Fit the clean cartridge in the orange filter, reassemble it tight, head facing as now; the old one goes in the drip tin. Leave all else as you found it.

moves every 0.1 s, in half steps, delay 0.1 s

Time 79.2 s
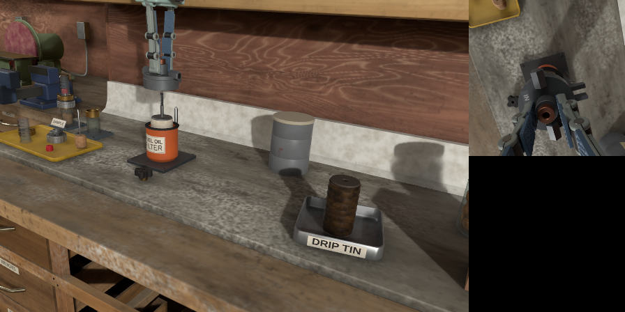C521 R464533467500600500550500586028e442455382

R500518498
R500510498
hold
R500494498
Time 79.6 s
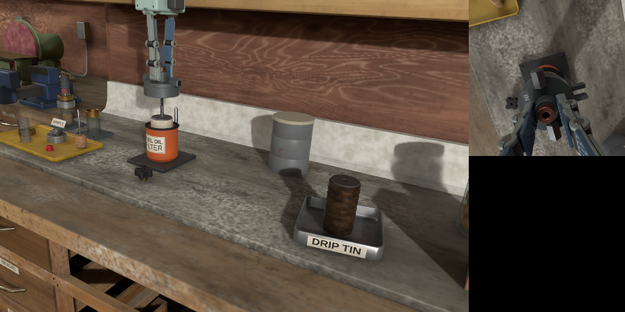C521 R464536467500600500551500586028e442455382

hold
R498498500
R500510500
R500526500
R500540498
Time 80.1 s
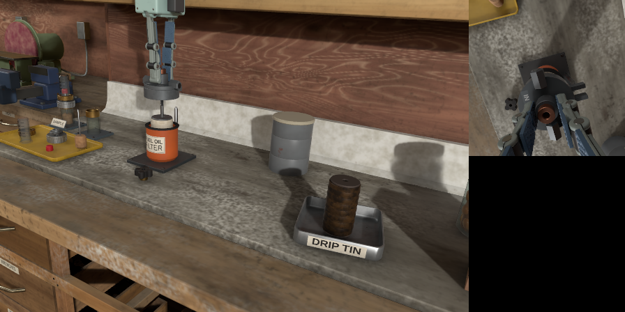C521 R464539467500600500551500586028e442456382

R500544498
R500538498
R500528498
R500520500
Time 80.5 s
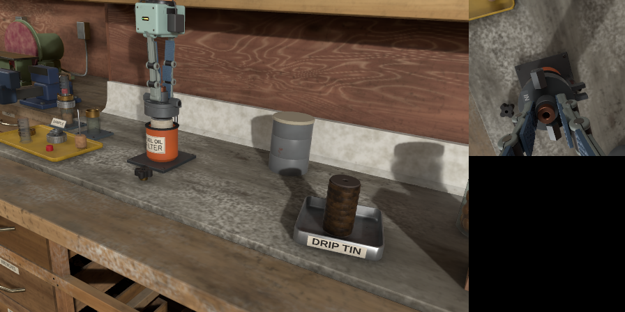C521 R464549467500600500551500586028e444458383

R500518500
R500516500
R500516498
R500508498
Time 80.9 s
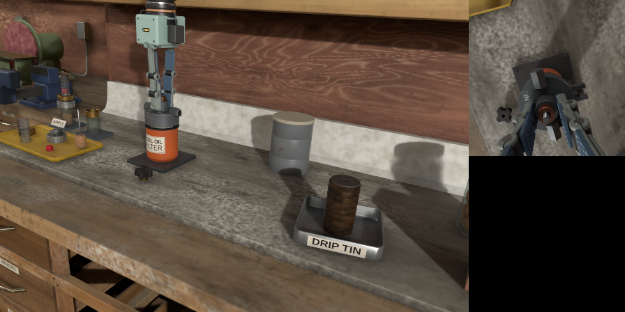C521 R464554467500600500551500586028e444460384

hold
hold
R500502498500500500520
hold
hold
